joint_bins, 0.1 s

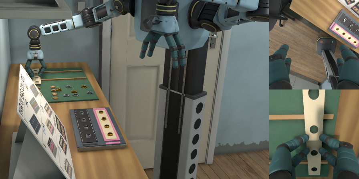R joints -20 65 17 62 71 -76 -4, 288 -674 890, 0 0 -100, 87 -49 0, 22, tips 19 -19 130, 19 19 130, -19 19 130, -19 -19 130. L joints 126 65 -110 108 109 -98 133, 431 289 1210, 0 0 -100, 0 -100 0, 112, tips 19 66 131, 19 -66 131, -19 -66 131, -19 66 131. Torso joints 815. Base. Camera 1281 969 1494, -69 -64 -34, -69 72 5

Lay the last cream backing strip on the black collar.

122 129 134 133 129 126 130 15 128 128 128 128 127 127 128 127 127 128 129 127 128 128 128 128 128 128 128 255 128 128 128 128 128 128 128 128 128 128 128 128 128 128 128 128
